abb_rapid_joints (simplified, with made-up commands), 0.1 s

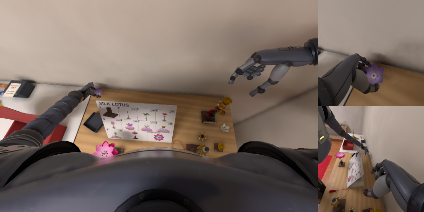R joints 3 67 23 129 120 -89 -6, 309 -254 507, -29 29 -91, 55 83 9, 35, tips 15 12 125, 15 81 126, 6 44 74, -10 40 66, -22 39 59. L joints 17 46 -38 61 31 -22 65, 552 459 56, 20 -28 -94, -81 -59 0, 39, tips 15 -10 124, 15 -83 125, 6 -44 72, -10 -40 64, -22 -39 58. Torso joints 918. Base. Head 0 66. Camera 110 0 806, 41 0 -91, 0 -100 0
T_ROB_R: MoveAbsJ [3.2,66.6,22.8,129.2,119.9,-88.6,-5.7], v10, fine, tool0;
T_ROB_R: g_MoveTo 35.1;
T_ROB_R: Set_thumb [14.7,12.3,124.6];
T_ROB_R: Set_index [14.8,81.3,125.6];
T_ROB_R: Set_middle [6.2,43.5,74.4];
T_ROB_R: Set_ring [-10.1,39.8,65.6];
T_ROB_R: Set_little [-21.6,38.8,59.4];
T_ROB_L: MoveAbsJ [17.0,46.1,-38.3,61.2,30.8,-21.7,65.3], v10, fine, tool0;
T_ROB_L: g_MoveTo 38.8;
T_ROB_L: Set_thumb [15.2,-9.7,124.2];
T_ROB_L: Set_index [15.3,-83.1,125.4];
T_ROB_L: Set_middle [6.3,-43.8,71.5];
T_ROB_L: Set_ring [-9.7,-40.2,63.9];
T_ROB_L: Set_little [-21.6,-39.5,57.7];
Set_torso [918.4];
Set_base [0.0,0.0,0.0];
Set_head [0.1,65.9];

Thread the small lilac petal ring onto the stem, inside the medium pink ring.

T_ROB_R: MoveAbsJ [3.3,66.7,22.7,129.1,119.9,-88.6,-5.7], v10, fine, tool0;
T_ROB_R: g_MoveTo 35.0;
T_ROB_R: Set_thumb [14.8,12.4,124.7];
T_ROB_R: Set_index [14.7,80.9,125.6];
T_ROB_R: Set_middle [6.2,43.5,74.5];
T_ROB_R: Set_ring [-10.2,39.8,65.7];
T_ROB_R: Set_little [-21.4,39.3,58.8];
T_ROB_L: MoveAbsJ [16.3,47.8,-37.4,64.7,31.0,-23.9,66.0], v150, fine, tool0;
T_ROB_L: g_MoveTo 36.1;
T_ROB_L: Set_thumb [15.3,-10.8,124.2];
T_ROB_L: Set_index [15.4,-81.8,125.4];
T_ROB_L: Set_middle [6.3,-43.8,71.8];
T_ROB_L: Set_ring [-9.8,-40.3,63.8];
T_ROB_L: Set_little [-21.5,-39.5,58.2];
Set_head [0.2,65.9];
